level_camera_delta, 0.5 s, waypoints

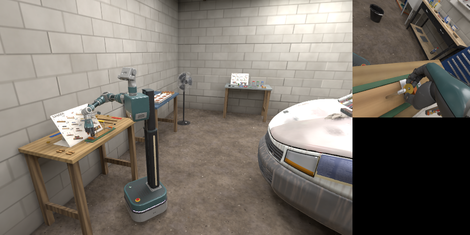R -767 720 1585, 1 100 1, 44 1 -90, 19, tips 14 30 124, 25 64 125, 6 64 125, -9 41 57, -21 41 52. Base. Camera 768, 0 33 94, 100 0 0

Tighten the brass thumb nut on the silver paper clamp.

R501500500499528500485t504519494i498489497m500491497r499501499l500500500 B500500500
